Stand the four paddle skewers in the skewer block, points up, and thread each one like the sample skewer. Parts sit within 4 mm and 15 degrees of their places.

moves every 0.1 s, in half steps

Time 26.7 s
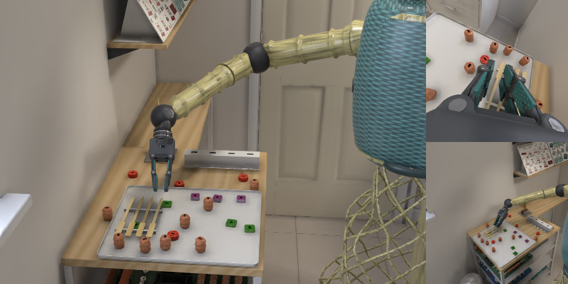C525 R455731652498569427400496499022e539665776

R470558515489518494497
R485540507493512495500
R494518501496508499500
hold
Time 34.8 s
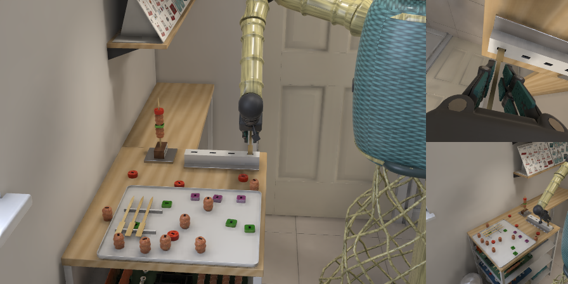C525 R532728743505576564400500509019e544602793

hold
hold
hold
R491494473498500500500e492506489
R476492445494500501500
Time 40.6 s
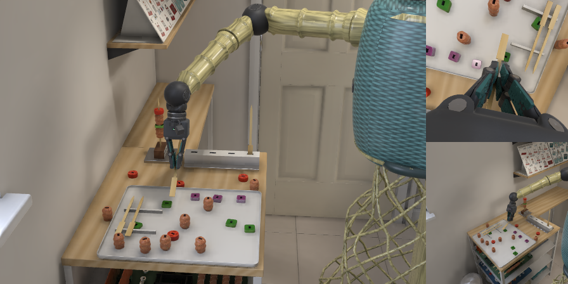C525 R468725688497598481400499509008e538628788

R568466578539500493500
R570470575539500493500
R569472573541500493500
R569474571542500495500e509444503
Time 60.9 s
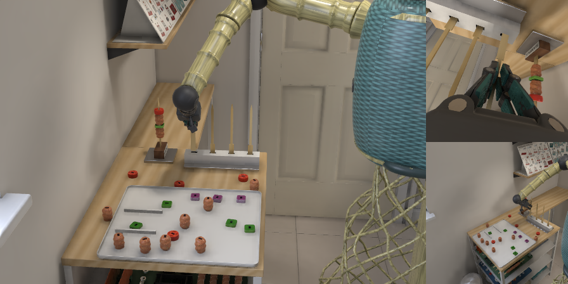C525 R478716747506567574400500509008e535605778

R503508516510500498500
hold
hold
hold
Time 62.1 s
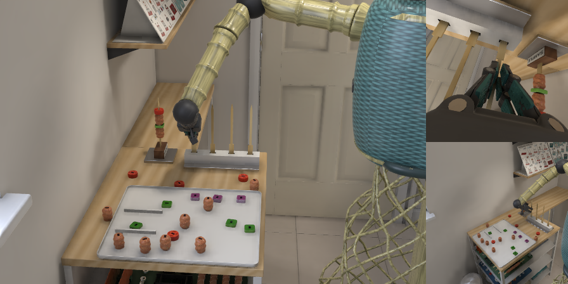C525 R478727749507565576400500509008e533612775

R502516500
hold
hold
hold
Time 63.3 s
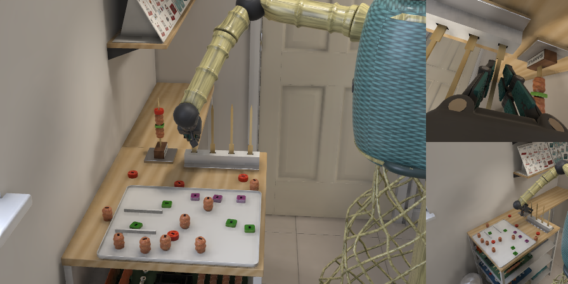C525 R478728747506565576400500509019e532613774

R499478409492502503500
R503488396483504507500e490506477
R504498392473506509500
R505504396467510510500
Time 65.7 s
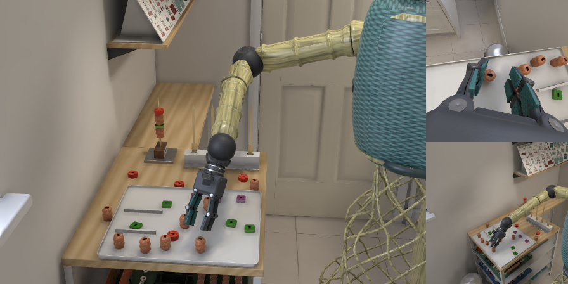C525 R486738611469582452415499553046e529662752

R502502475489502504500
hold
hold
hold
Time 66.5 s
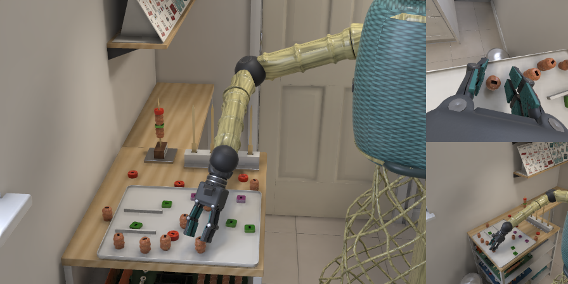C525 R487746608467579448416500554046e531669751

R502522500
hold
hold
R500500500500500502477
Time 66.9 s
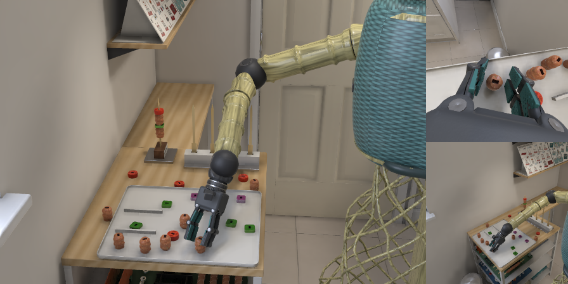C525 R487749608467579448416500554046e532671750

hold
hold
hold
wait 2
R504474513
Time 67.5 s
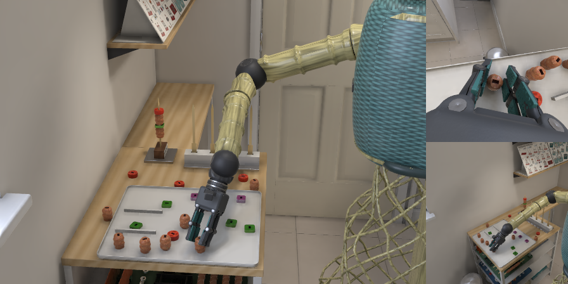C525 R487749608466579448416499554032e532671750

R512448533500498500500e501472542
R520436559500494500500
R526438579500490498500
R528440591500490498500
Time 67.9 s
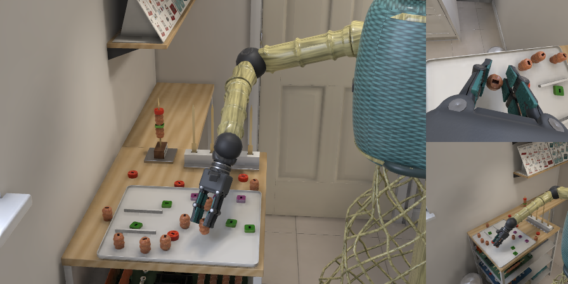C525 R491737620468579447414499551032e533662764

R530442592500490498500e525442599
R532444592500488500500
R532446594500488500500
R532446594500488498500
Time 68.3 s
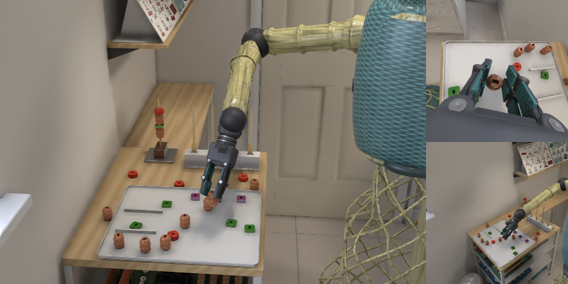C525 R497725639472578444410499544032e539650785

R530446594502488498500e544432590
R530446594502490498500e552440589
R532448594500490498500
R531448596500488500500
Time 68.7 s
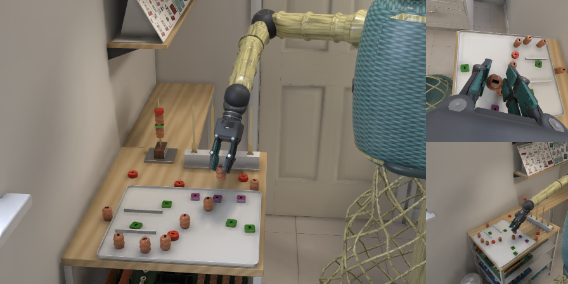C525 R504713660477578443407500537032e550637804

R531448596502488500500
R533450596502490498500e577448580
R533450596500490498500
R533454598500488498500
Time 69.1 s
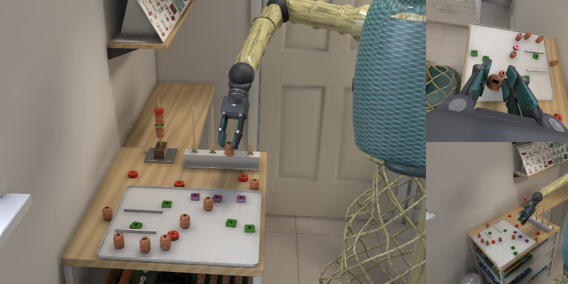C525 R511702681481579441405500530032e566625821

R531454598500488500500e595474571
R533456598502490500500e601488568
R533458598502490498500
R533460600500488498500
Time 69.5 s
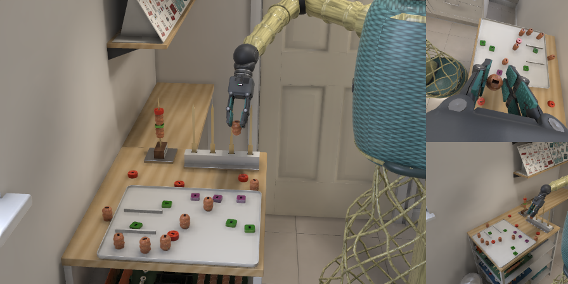C525 R518693702485579440403500523032e587621836

R532462602500488500500
R534466602500488500500
R534470602500488498500
R533478600502490498500
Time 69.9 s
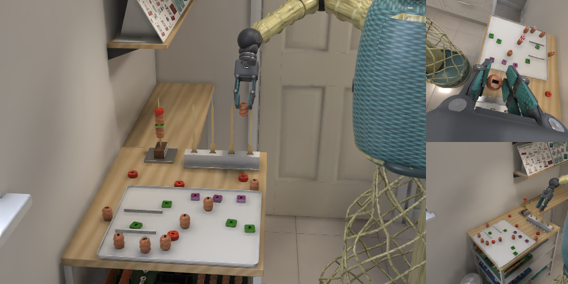C525 R525686724490578439401499515032e610621846

R532486594502490500500
R525492575500492500500
R515496550500494498500
R506500525
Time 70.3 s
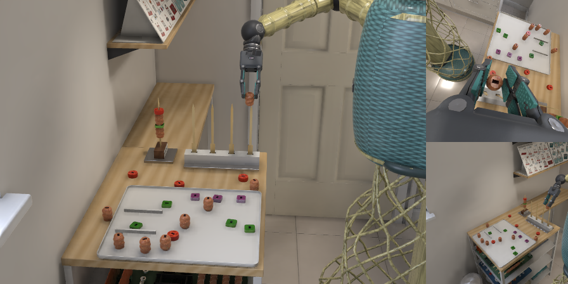C525 R530684740494578438400500509032e626622850

hold
hold
R500498498
hold
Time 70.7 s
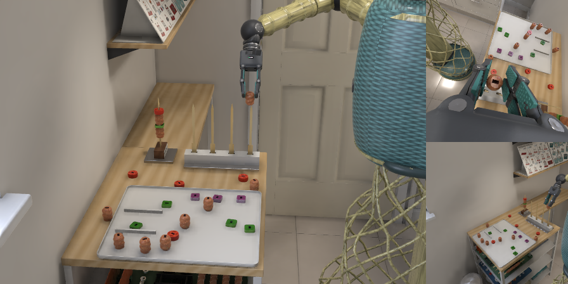C525 R531684741495579439400500509032e627622850

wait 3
R500498498
hold
hold
R500500498
R503502508
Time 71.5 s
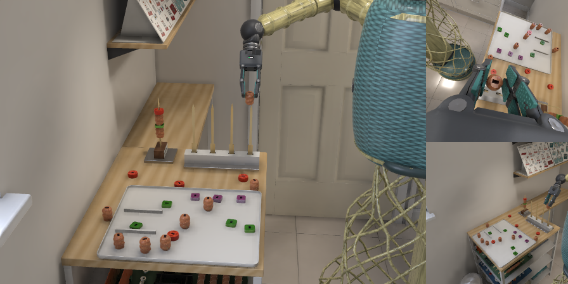C525 R530684741495579438400500509032e626622850

R510504525500500502500
R513508530
R510514521
R504522510
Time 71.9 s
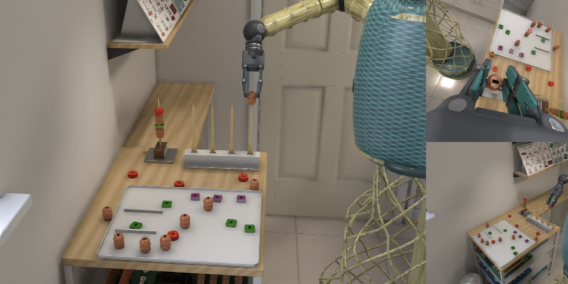C525 R533686747494578438400499509032e632623851

R498528500
R498534498e496514501
R500544500e494518501
R502558500e491520497
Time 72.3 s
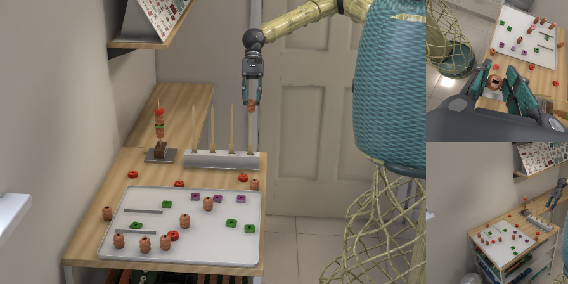C525 R532695747494579438400499509032e631625851

R500574500
R500584500
R500586500
R500586502
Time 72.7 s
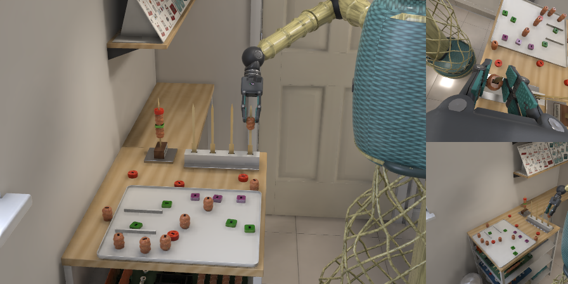C525 R532713747494578438400500509032e628630851

R500584502
R500574502
R500554500
R500530498
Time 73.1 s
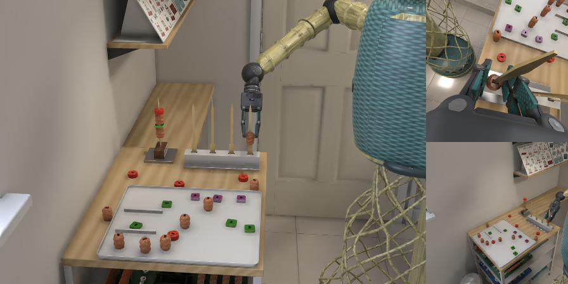C525 R532727748494579438400500509032e624635850

R500512500
hold
hold
hold
R500500498500500500515
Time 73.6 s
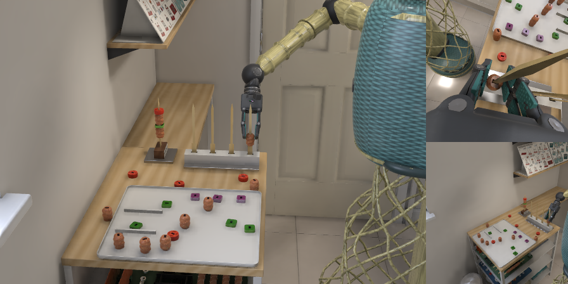C525 R532728748494579439400500509032e624635850

R500500498500500500513
hold
hold
hold
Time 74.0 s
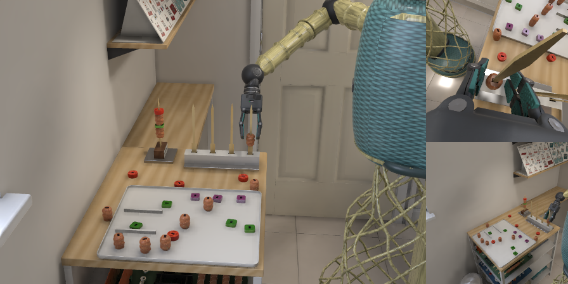C525 R532728748494579438400500509046e623635850

hold
R500468500
R500434500e521486505
R500408498
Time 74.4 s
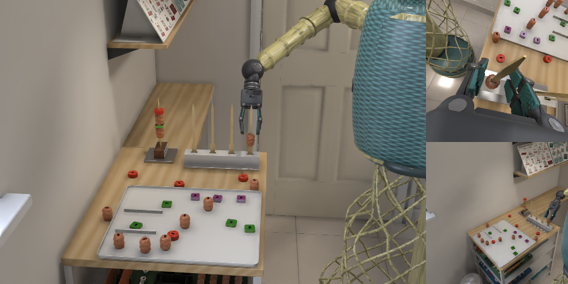C525 R532721748494579439400499509046e626633850

R503396495
R502390498
R497392494
R482416479500502500500
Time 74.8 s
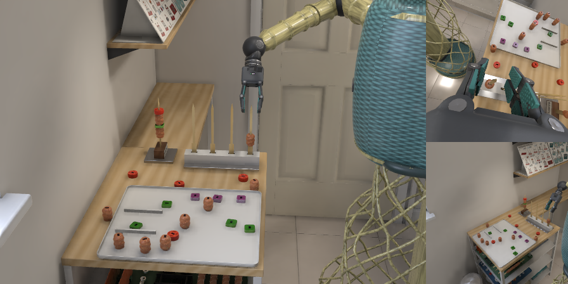C525 R532698747494579439400499509046e631626851

R466444457500506500500
R448482434500510498500
R436512420500514498500
R431526414500516500500
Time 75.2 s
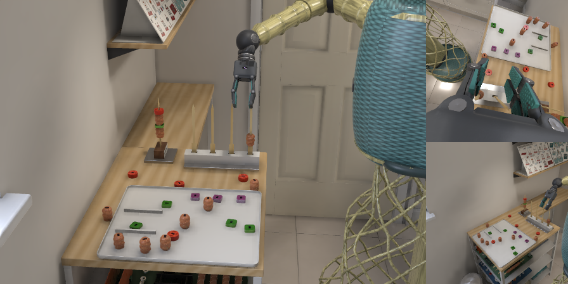C525 R522693735490579440401500516046e615623848

R433528414498516500500e397508467
R435528414498518500500e398512461
R433530414500518502500
R431530414500518502500
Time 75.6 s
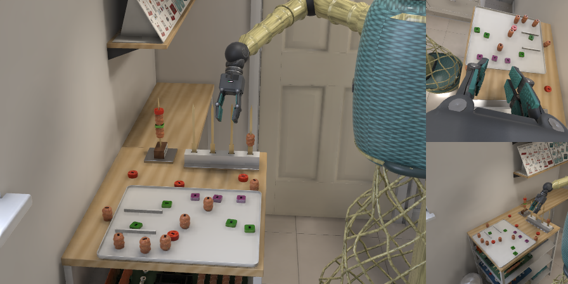C525 R508699717483579441404500528046e593624839

R433530416500516502500
R433532416500516502500
R433532416500516502500e406512437
R433532416500518502500
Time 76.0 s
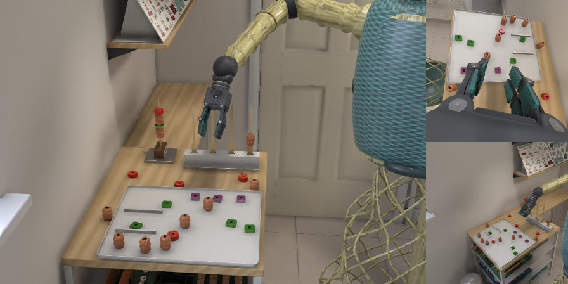C525 R493706699476579444408500539046e571625826

R433532416498518502500
R433532416498516500500
R433532416500516500500e424528422
R433532416500518502500e430532421
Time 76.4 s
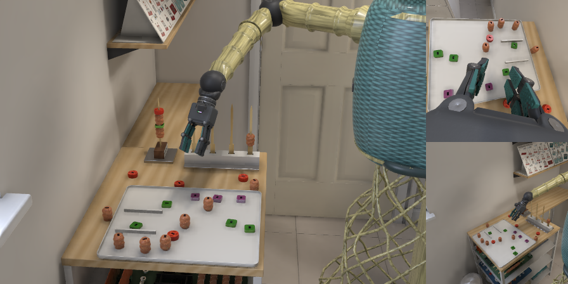C525 R479712681470579446413501549046e554629809

R433534416500518502500e433532416
R431530418500516502500e439534415
R433534418500516502500e445542414
R433532416500516502500
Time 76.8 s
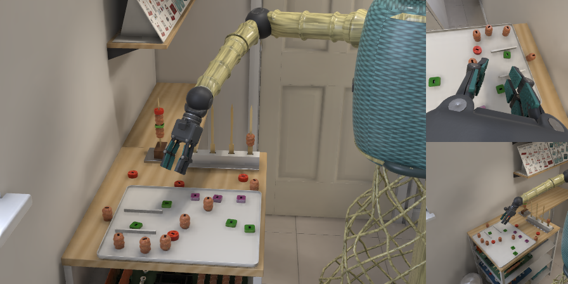C525 R464719663464579450419500559046e540636791

R433532416500518502500
R433532416500518502500
R433534416500516502500
R433534418500516502500e466540398
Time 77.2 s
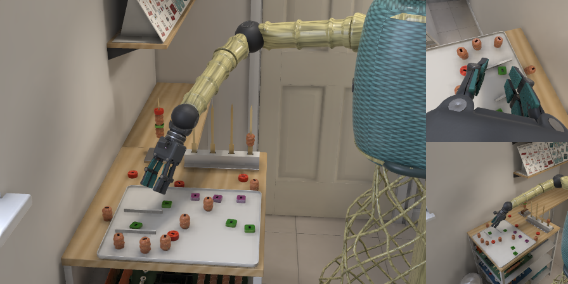C525 R450726644458579455427500568046e530643769

R433532418500518502500e472544395
R433534418500518502500
R433532418500516502500
R436532420500516502500
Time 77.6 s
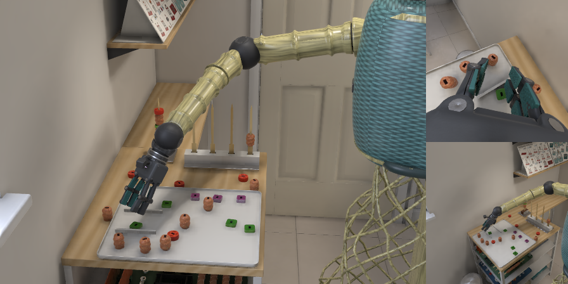C525 R435733627453579461436500576046e525651745

R439528425500516502500
R454522443500512502500
R470514465500508502500
R485508484
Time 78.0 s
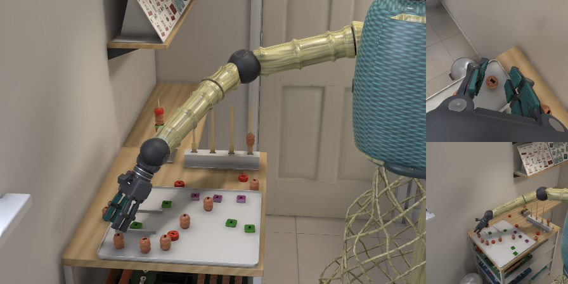C525 R425738614450579465442500582046e524656725

hold
hold
hold
hold
hold
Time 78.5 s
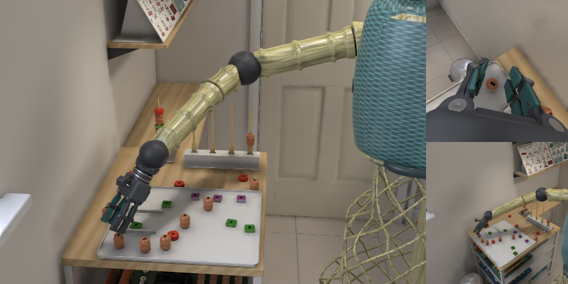C525 R425738613449579465443500582046e524656723

hold
hold
R500524502
R501548504
R502552502
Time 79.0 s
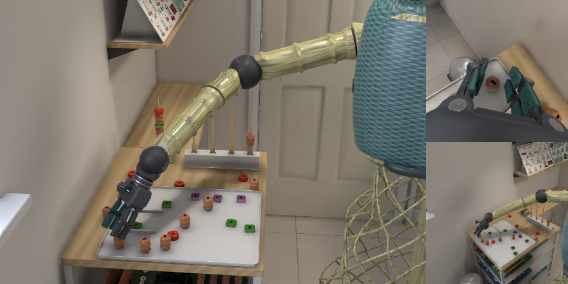C525 R425745614450579465443500582046e525659722

R500536500
R500520500
hold
hold
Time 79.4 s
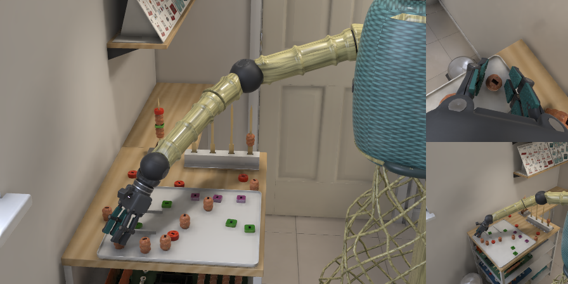C525 R425749614449579465443500582046e526662721

R500500502498500500477
hold
hold
hold
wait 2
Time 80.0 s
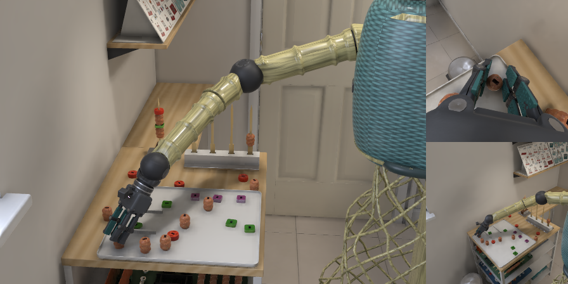C525 R425749614449578464443500582032e526662721

R508474511
R519452525500496500500
R533440549502486500500
R548442567500478498500e503462615
